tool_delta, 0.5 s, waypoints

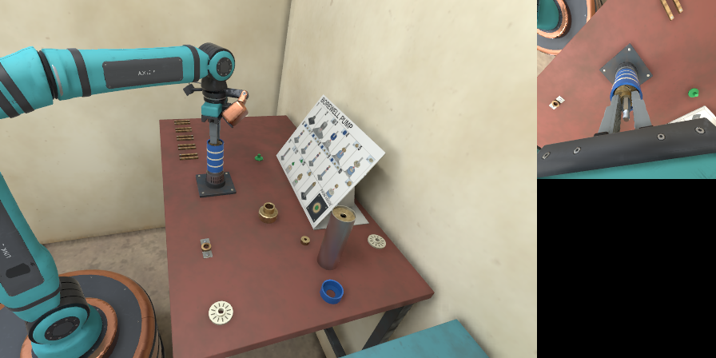R -119 440 805, 0 100 0, 13 0 99, 18. Camera 624, 6 58 81, 99 -11 0

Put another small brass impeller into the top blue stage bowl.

R500501503500500500515
